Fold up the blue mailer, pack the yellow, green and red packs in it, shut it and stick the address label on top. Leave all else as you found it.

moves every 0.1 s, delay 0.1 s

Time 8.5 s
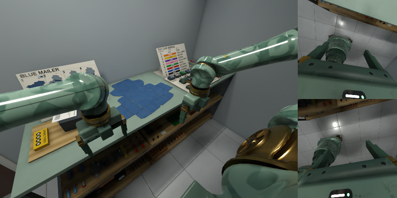C538 R549595338500600500579500561110e604506305 L468591302500600500579500562110e413533254 E462538

hold
B501499500
B503495500
R500500500 L500500500 B506491499
L501500501 B509487499
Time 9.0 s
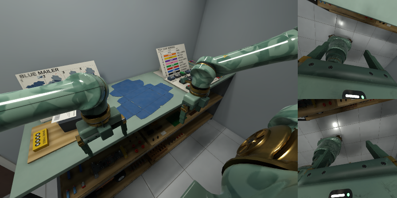C538 R549595338500600500579500561110e604506306 L468591302500600500579500562110e413533255 E462538

B512482498
B514477498
B517474498
B520470497
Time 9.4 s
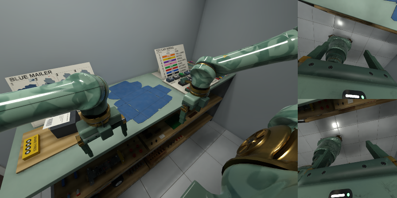C538 R549595338500600500579500561110e604506304 L468591302500600500579500562110e412533253 E462538

B522467497
B523464497
B525462497
B526460497
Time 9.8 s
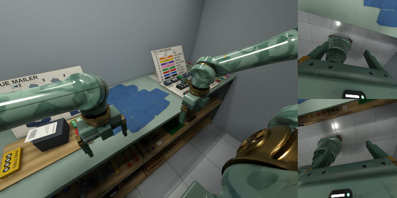C538 R549595338500600500579500561110e604506303 L468591302500600500579500562110e412533252 E462538

B527458496
B528457496
B529457496
B528457496
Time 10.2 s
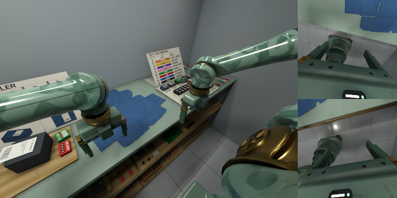C538 R549595337500600500579500561110e603506303 L468591302500600500579500562110e412533251 E462538

B528457497
B528458497
B526460496
B525462496
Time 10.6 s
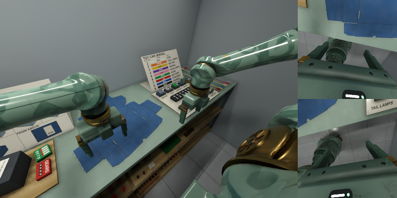C538 R549595337500600500579500561110e603506303 L468591302500600500579500562110e412533251 E462538

B523464497
B521467497
B520470498
B518473498
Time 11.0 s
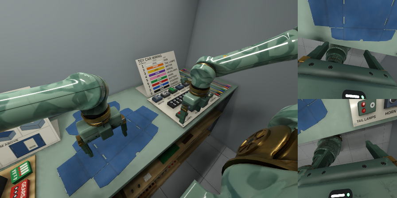C538 R549595337500600499579500561110e604506304 L468591302500600500579500562110e412533252 E462538

B515478498
B512482498
B509486499
B506491499
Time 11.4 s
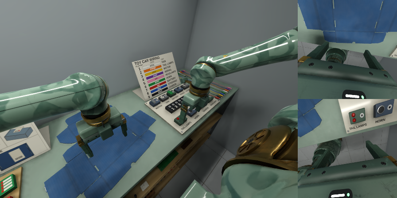C538 R549595337500600499579500561110e604506305 L468591302500600500579500562110e412533253 E462538

R500499499 B503495499
hold
hold
hold
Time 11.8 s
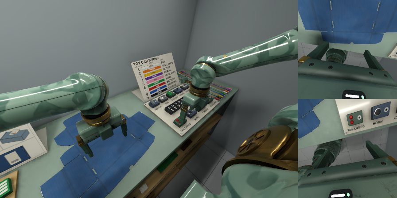C538 R549595338500600500579500561110e604506306 L468591302500600500579500562110e413533254 E462538

hold
E503501
E520504
E550509
E583515
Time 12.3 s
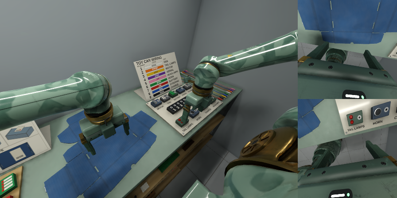C539 R558595333500600500584500555110e610506297 L474591305500600500583500555110e415533261 E466538

E610519
E623522
E619521
E599517
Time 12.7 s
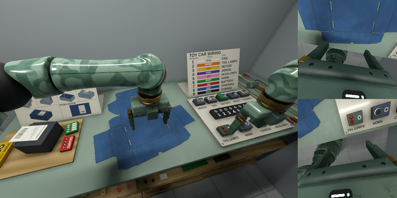C544 R601593294500600500600500508110e630504238 L513589309500600500600500509110e441531299 E495544

E566511
hold
hold
hold
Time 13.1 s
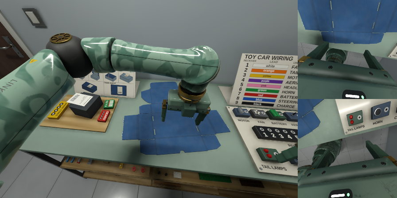C546 R613592271500600500599500485110e629503209 L531588305500600500599500486110e459530311 E508546

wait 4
R499500500
R497500502501503502500
R493500505503506505500e502504498
R489501509505509508500e502505498
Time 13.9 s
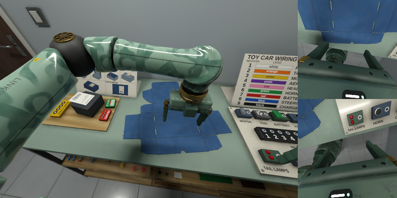C546 R613592271499600500599501483110e629504208 L531588305500600500599500486110e459530311 E508546

R485501513506513511500e504509497
R482500517507518514500e505512497
R479498521507521518500e507515496
R477495526508525521500e507517496
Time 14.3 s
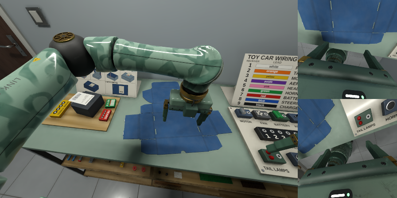C546 R606592278481597513589522461110e631509207 L531588305500600500599500486110e459530311 E508546

R476490532508529525500e507519497
R476486536507532529500e508521497
R479481541506535533500e508523500
R483476544504537537500
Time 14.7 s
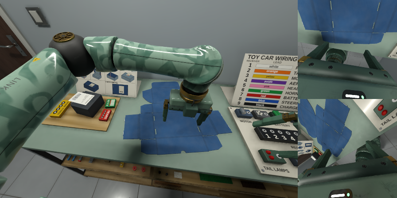C546 R597589290459585534556552435110e634515206 L531588305500600500599500486110e459530311 E508546

R489472547502539542500
R497469549500540546500
R506469549497541550500
R515472549494541553500
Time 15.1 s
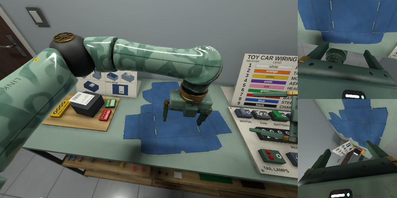C546 R592578311446553565474563427110e637528207 L531588305500600500599500486110e459530312 E508546

R523477547492540556500
R528486544490539559500
R532496541488537561500
R532508537487536562500e500531523
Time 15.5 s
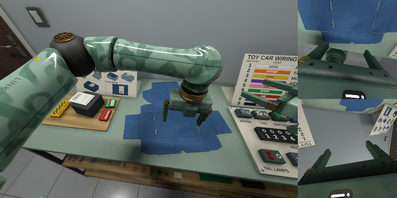C546 R602569331464522591407500463110e639540213 L531588305500600500599500486110e459530312 E508546

R529520533485536561500e498527527
R522530527484535559500e496524530
R513541519482534557500e494522531
R504546513481534554500e493520531
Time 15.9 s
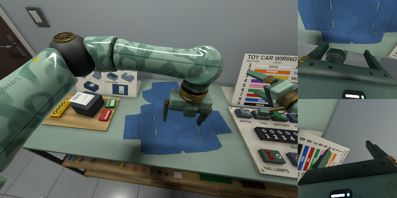C546 R615580346500528596453415525110e638555227 L531588305500600500599500486110e459530312 E508546

R496549507480534550500e491516533
R488550500478533545500e490513533
R483546495477532538500e489509533
R482539491477531532500e488506532
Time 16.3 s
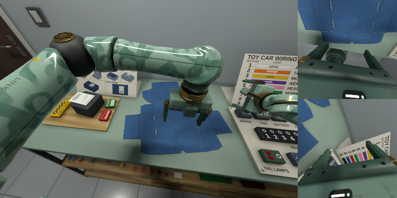C546 R612601348514562578538424553110e633561242 L531588305500600500599500486110e459530311 E508546

R484530488477529527500e488503529
R486523486477527522500e488500527
R489514486479525517500e489498525
R491508487480522514500e490496522
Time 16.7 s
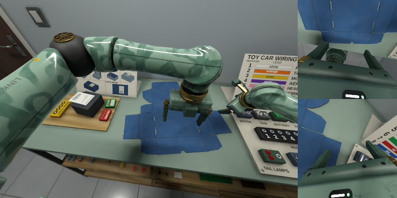C546 R606614343513588546583465544110e628561253 L531588305500600500599500486110e459530312 E508546

R492503489482519513500e490496520
R493498490484517511500
R494494491486514509500
R495493493488512508500
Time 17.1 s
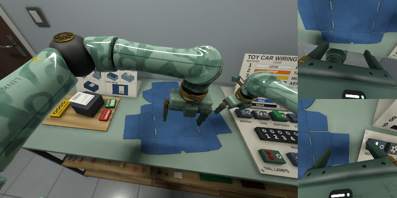C546 R603615338507597522596488526110e625560259 L531588305500600500599500486110e459530311 E508546

R495493494489510508500
R495492495491508507500
R495492496493506505500e495499507
R496494497495504504500
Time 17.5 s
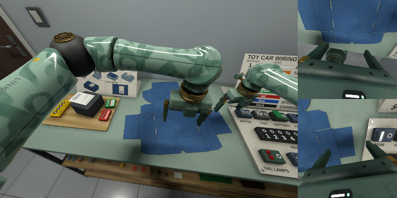C546 R600611336497600505599502511110e623557264 L531588305500600500599500486110e459530311 E508546

R498496498496502503500
R499497499498501501500
R499499499
hold
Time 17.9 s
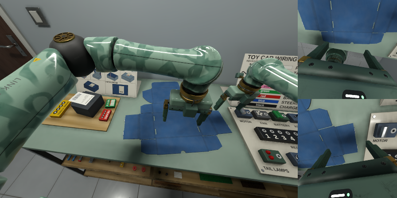C546 R599610335493600500600507506110e622557266 L531588305500600500599500486110e459530311 E508546

R500499499500500500500
hold
L498500500500500500497
R500498500 L489503503500499500500
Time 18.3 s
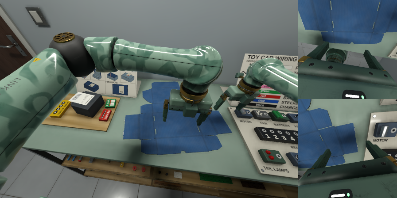C546 R599610335493600500600507506110e622557265 L531588305500600500599500486109e459530311 E508546

R500497500 L479507507500498499493
L467514512500496498500
L457519516500495498494
L453521517500495499500
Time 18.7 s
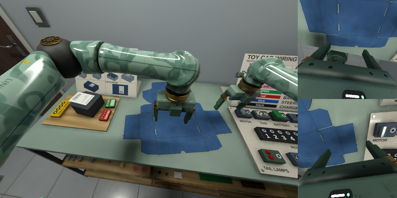C546 R599609335493600500600507506110e622556266 L518594310502600500600498491094e444534314 E508546

L453521517500495499493e451520499
L453522517500495499500
R500501499500500500478 L453522517500495499493
R500507498 L453521517500495499500
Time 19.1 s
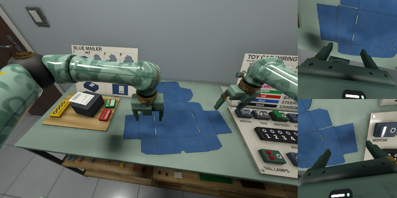C546 R599609335493600500600507506107e622556265 L499603317504600500600496498080e427541313 E508546

R500515497500500500483 L454522517500496499495
R500524499 L459527517500496499500
R500531500 L465532515500496499500
R500528501 L478531510
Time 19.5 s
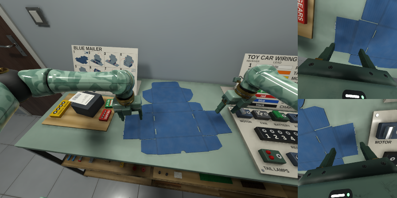C546 R599617335493600499600507506075e622559265 L480614325507600500600493504075e408549307 E508546

R500519501 L492526505
R500509500 L499515502
hold
hold
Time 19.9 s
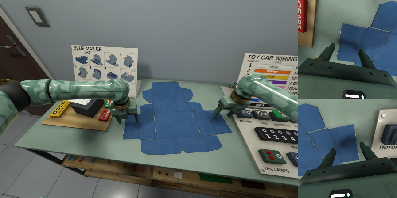C546 R599625335493600499600507506075e620564265 L476624327507600500600493506075e405555304 E508546

hold
R500500500
hold
hold
L501499499
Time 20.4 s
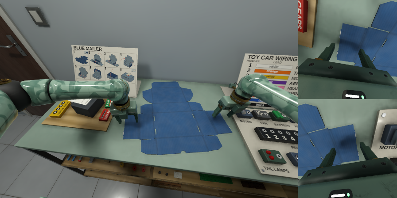C546 R600625335493600500600507506075e620564265 L476623327507600500600493505075e405555304 E508546

hold
L500499500
hold
hold
R500505499
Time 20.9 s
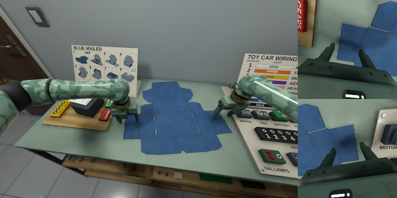C546 R599625335493600500600507506075e620564265 L477623327507600500600493505075e405555304 E508546

R501511499 L500501499
R501513499 L500508499
R501512499 L500515499
R501509500 L500513499
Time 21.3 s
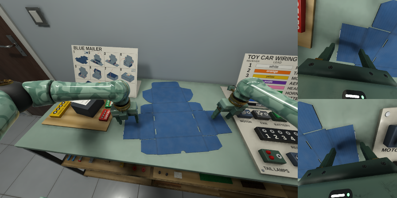C546 R600629335493600499600507506075e619565265 L477626327507600500600493506075e405556304 E508546

R501506500 L500508499
R500505499 L500505500
R499506499 L499505500
L500503500
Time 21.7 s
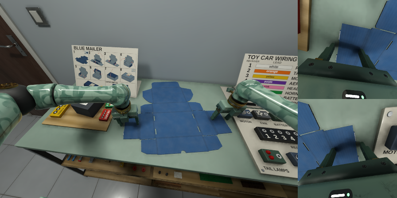C546 R600631335494600500600506506075e619567265 L477630328507600500600493505075e406559304 E508546

L501501500500499500500
hold
hold
L500501500
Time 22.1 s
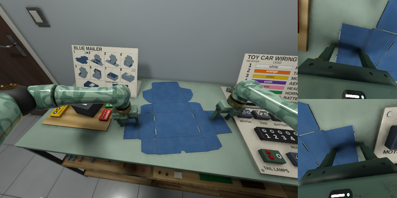C546 R600631335495600500600505506075e619567265 L477630327507600501600493506075e406559304 E508546

L500502500
L500502500
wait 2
R493503499 L506501501
R488502498 L512501501
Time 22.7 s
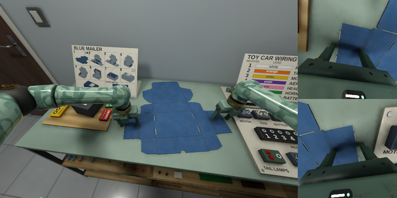C546 R600632335495600500600505506075e619567266 L477631327506600501600494506075e406559304 E508546

R486501498 L512501501
R489501499 L508500501
R491498499 L505497500
R492494499500500503493 L505493500500501497494
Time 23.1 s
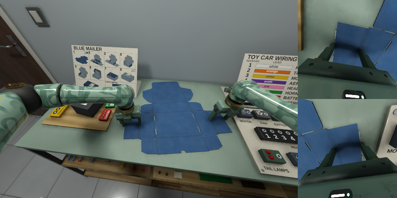C546 R597631335495600500600505506077e618567266 L480631328505600500600495507077e409559305 E508546

R493488500500500505500 L505487500501501495500
R492484500500500507483 L506483499501500494479
R492481500499500508500 L506480499500500492500
R485482500499499511491 L512479498500500489492
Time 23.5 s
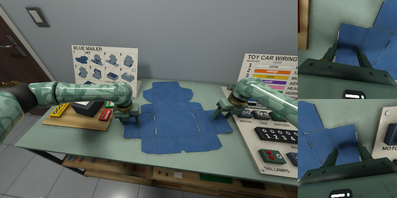C546 R599625335493600500600507505058e620564265 L479625328508600501600492506058e406556305 E508546

R483481500499499514500 L515480499501500487500
R477482499499499517492 L520481499501500484492
R473487499499500518500 L525486500500500482500
R470495499499500518500 L529493500500500482500
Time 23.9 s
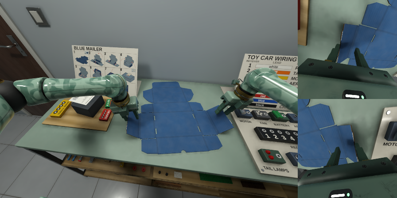C546 R595617335479598499598521506046e621562265 L482616329521598502598479506046e402555303 E508546

R470501498499500515500 L529500501500500486500
R474507499499499510500 L526506500499500491500
R488510499499499502500 L513510500499500498500
R504512501500500495507 L497512499499500505506
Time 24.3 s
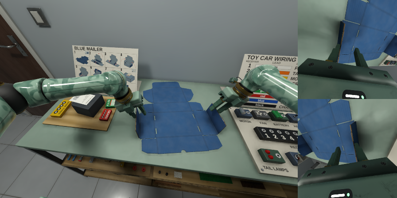C546 R584612335462592498592538506043e621562266 L493611330538592503592462505044e404557304 E508546

R520516502500500490500 L480516498499500511500
R532520502500500487500 L469520497498500514500
R534525502500500488500 L467523497498500513500
R529524505501500490500 L469522500499500510500
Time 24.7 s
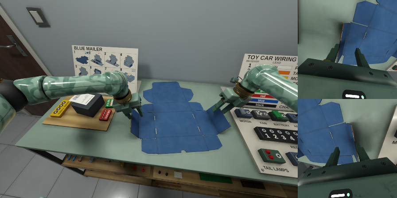C546 R594616334479598498598521506051e621562265 L483616328521598501598479505050e402554303 E508546

R516514521501500494500 L479514518500500506500
R502507538501500497500 L491507537500499503500
R495507545 L499505544
R492508542500500499500 L502506543500500501500
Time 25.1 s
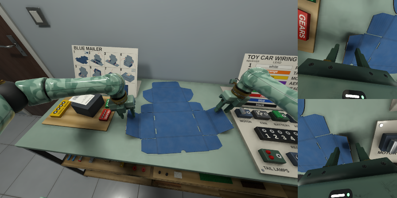C546 R600623346486599499599514506050e609563277 L476622338513599500599487506050e406556304 E508546

R484507531500500498500 L511506534
R474508520 L521508524501500501500
R469510511501500498500 L529509515
R468510506 L532510509501500501500
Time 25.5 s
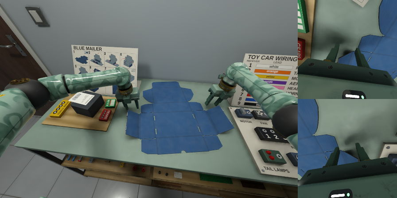C546 R593625357488599498599513506050e594561287 L480624351512599500599488506050e416558308 E508546

R471508502 L529508505
R476506501501501499500 L523506504501500501500
R486506500 L514505502
R495505500500500500500 L506505500
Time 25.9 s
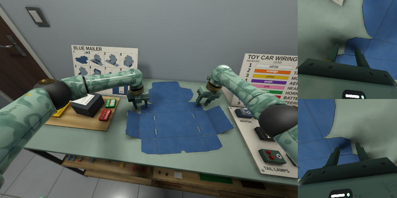C546 R581629359490599499599510506050e589564288 L492628354510599500599490506050e429560311 E508546

R499504500 L501505499
R499504500 L499504499
L500503500
hold
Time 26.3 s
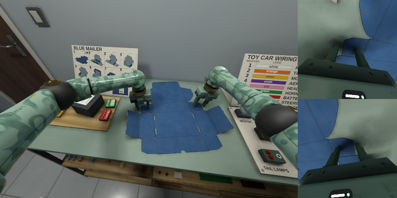C546 R580631360490600499599510505050e587565289 L494630354510599500599490506050e431561311 E508546

hold
R494503500 L508501503
R490501501 L515500505
R490498501 L513498504
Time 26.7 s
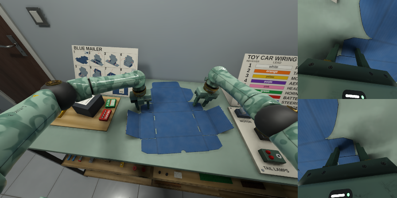C546 R579631360491600499599509505051e587565289 L495630355510600500599490506050e433561312 E508546

R493495501 L507494501
R492490500 L507489499
R491485499 L507485498
R489481499500499505500 L510481499501500495500
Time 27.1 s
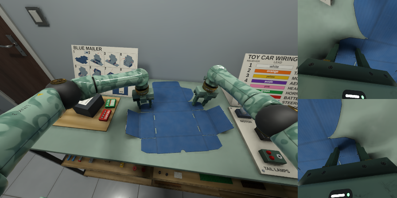C546 R578629360492600499600508505052e588564289 L497628356508600500599492506052e436560312 E508546

R487480500500500509500 L513479499501501491500
R483479500500500512500 L517479499500501489500
R479480499499499513493 L521480499500500487494
R476485499499499515500 L525484500501500485500
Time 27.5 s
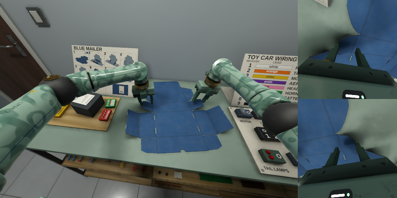C546 R575620360484599499599516505052e591561289 L500620356516599501599484505052e433557313 E508546

R474491499499500516482e501500500 L527490500501500484482
R474499499499500515500e499504499 L527499500500500485500
R476507499499500513490e497509499 L526508501499500487490
R475514498499500509500e495512499 L525515500500500492500
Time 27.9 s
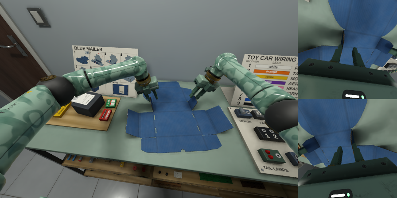C546 R565613360465594498594535505032e591560290 L510612357536593503593464505032e432558313 E508546

R477519498499500503495e493513499 L524521501500500497495
R479524500500500501500e491513500 L522525502
R481520499 L519520501
R486520497 L513520499
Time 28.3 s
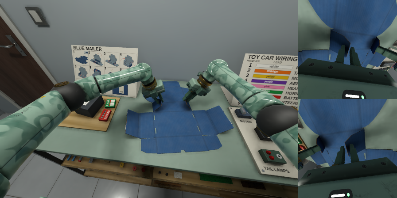C546 R554621359458591497591542505016e586566288 L521620357542591502591458505016e442564310 E508546

R491520498 L509520499
R495515500 L505514500
R498507499500500500497 L502506500500500500497
R499494499 L501495500
